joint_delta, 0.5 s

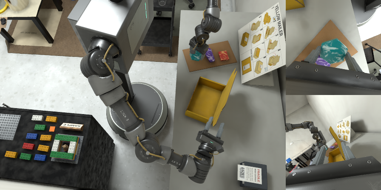R joints 49 33 -52 47 -69 59 23, 581 -201 1051, 9 100 0, 94 -8 -32, 51. L joints 66 39 -108 110 -64 -29 42, 379 262 875, 0 0 -100, -91 41 0, 77. Torso joints 906. Base. Camera 441 -595 2101, -21 36 -91, 93 36 -7

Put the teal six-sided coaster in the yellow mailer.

R501500499499500500500500 L561361539421418583540491 B500500500
